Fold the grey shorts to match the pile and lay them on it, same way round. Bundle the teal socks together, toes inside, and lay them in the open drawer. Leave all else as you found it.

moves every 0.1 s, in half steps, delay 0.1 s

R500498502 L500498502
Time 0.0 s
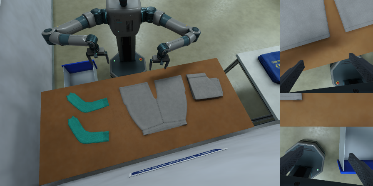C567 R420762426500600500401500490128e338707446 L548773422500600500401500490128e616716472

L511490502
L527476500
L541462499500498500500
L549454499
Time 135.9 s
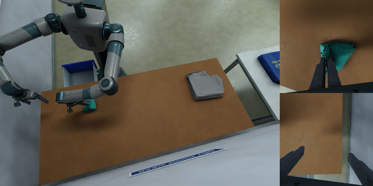C567 R309766334500600500400500493124e261692403 L397787338540590515414543471006e449704344

L467538489502500483500
L475536491501500485500
L485530495502500489500
hold
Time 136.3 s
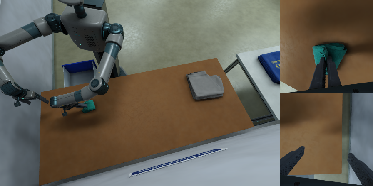C567 R310766334500600500400500493124e261692403 L391794336549585517419552472006e435710347

hold
hold
hold
hold
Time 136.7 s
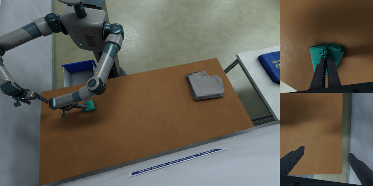C567 R310766334500600500400500493124e261692403 L391795335551584517420554472006e434710347

hold
hold
L504500501
hold
hold
L502498501
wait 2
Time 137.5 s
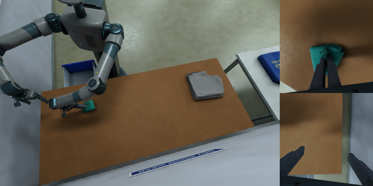C567 R310766334500600500400500493124e261692403 L391796335551585517420553472006e434710347

L498504500
L496508499500500500507
L494508499
L493502497500500502510
L491496498499500502500
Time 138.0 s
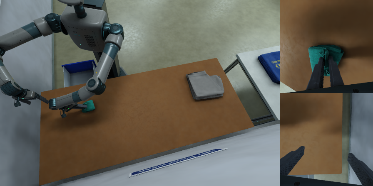C567 R310766334500600500400500493124e261692403 L390797335551584518420554472024e433712348

L487494497497500505500
L483494496497500507500e488492503
L478496495496500509500
L476498493496500511500
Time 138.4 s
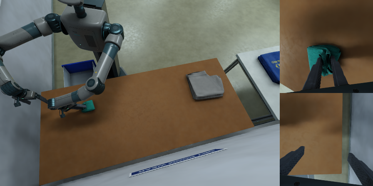C567 R310766334500600500400500493124e261692403 L386796334547587516418550471024e432710348

L472498492495502513503
L469498491495502513500
L469492491495500515503
L471482490494500518500
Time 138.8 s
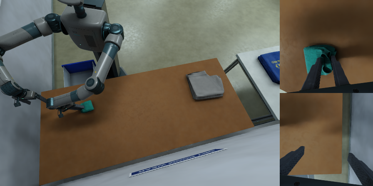C567 R310766334500600500400500493124e261692403 L381796332541590514415544471030e431709348

L478468493493500522518
L489452496490500527500
L505440503491500531528
L525440509489500533500
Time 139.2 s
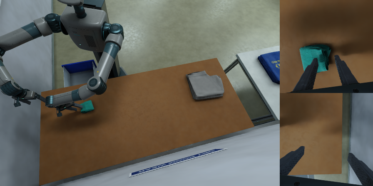C567 R310766334500600500400500493124e261692403 L379788331526596508409527469076e440704345

L540448515489500533528e627464483
L554464520489500533500e635478489
L561480523493500530520e637488497
L563496524494500526500
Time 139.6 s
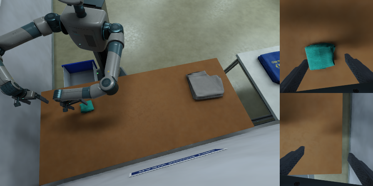C567 R310766334500600500400500493124e261691403 L387783334507600502405508468124e463699343

L558504521494498520500
L540506515
L523504509499500506500
hold
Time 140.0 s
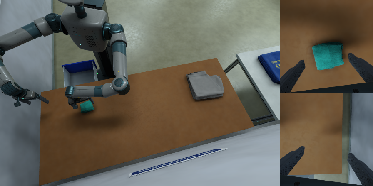C567 R310766334500600500400500493124e261692403 L394784336500600500405500468124e477700344

hold
hold
hold
L503500503500514500500
L501502504500528500500
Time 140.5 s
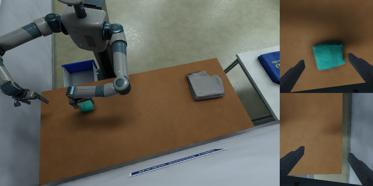C567 R310766334500600500400500493124e261692403 L394784336500600500405500470124e477701344

L501504504500538500500
L501506504500542500500
L501506504500544500500
L501506504500544500500
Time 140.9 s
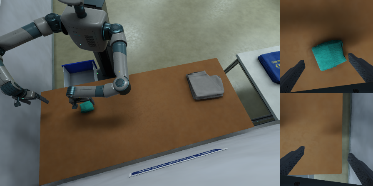C567 R310766334500600500400500493124e261692403 L394785337500600500400500492124e477701344

L500506502500544500500
L500506502500544500500
L500506502500544500500e494500499
L501504504500544500500
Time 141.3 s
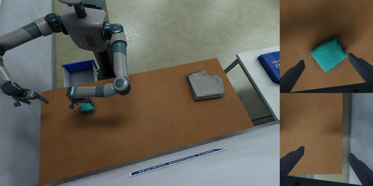C567 R310766334500600500400500493124e261692403 L393786337500600500402500518124e477702344

L501504504500544500500
L501506504500544500500
L501506504500544500500
L501504504500544500500
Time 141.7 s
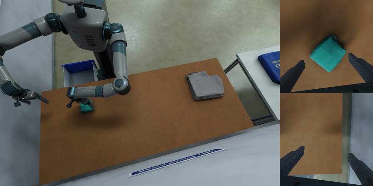C567 R310766334500600500400500493124e261691403 L393787337500600500408500540124e476702344

L501504504498544500500
L501504504498544500500
L501506504500544500500
L500506502500544500500e496498499
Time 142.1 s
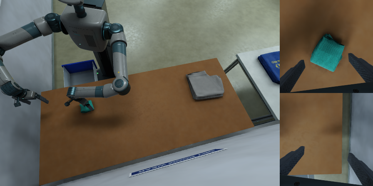C567 R310766334500600500400500493124e261691403 L393788337500600500422500562124e476702344

Re505496495 L500506502500544500500
L500504502500544500500
L501504504500544500500
L501506504500542500500
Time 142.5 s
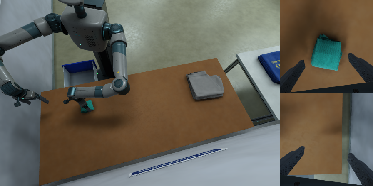C567 R310766333500600500400500493124e261691403 L393789337500600500441500580124e475702344

L501510504500540500500
L501516504500534500500
L501524504500526500500
L500532502500518500500
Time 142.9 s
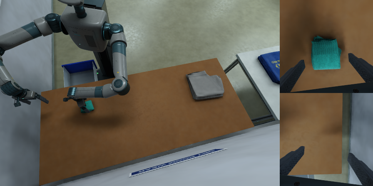C567 R310766334500600500400500493124e261690403 L393792338500600500462500592124e475703344

L500540502
L502542501
L502540501
L502534501
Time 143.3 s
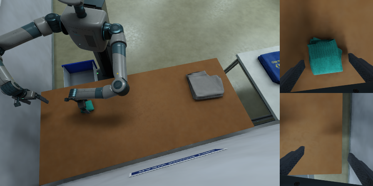C567 R310766334500600500400500493124e261691403 L393798338501600500466500594124e474708344

L502526501
L502518501
hold
hold
